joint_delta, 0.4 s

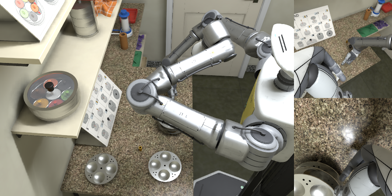R joints 67 55 -106 81 138 -51 64, 515 -256 946, -52 81 -28, 17 -23 -96, 4, tips 16 36 134, 17 65 135, 7 47 80, -11 43 71. L joints 94 18 -52 133 82 -96 152, 342 -195 1389, -37 -51 -78, -88 -7 47, 13, tips 15 -30 134, 16 -71 136, 7 -47 80, -11 -44 71. Torso joints 939. Base. Camera 221 687 2141, 28 -57 -77, -92 -40 -4

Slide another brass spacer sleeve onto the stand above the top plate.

R535487476454466509496513t499492500i500508500m500500500r500500500 L498500497501497501500501t500500500i500500500m500500500r500500500 B500500500
